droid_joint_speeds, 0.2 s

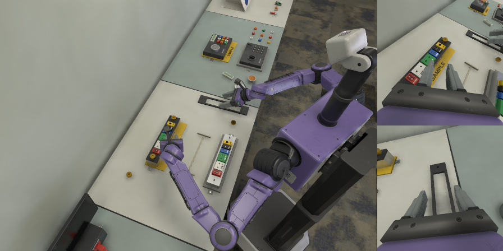R joints 63 41 94 112 8 56 43, 554 -21 41, 67 42 -61, 53 -85 0, 67. L joints 146 121 37 120 75 63 -49, 482 382 129, 66 -46 -60, -57 -82 0, 32. Torso joints 746. Base. Camera -108 768 1178, 46 -38 -80, -63 -78 1

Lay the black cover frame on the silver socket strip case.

[-0.07, -0.03, -0.03, -0.08, -0.08, -0.09, 0.06, 0.28, 0.00, 0.00, 0.00, 0.00, 0.00, 0.00, 0.00, 0.66, 0.000, 0.000, 0.000, 0.00]
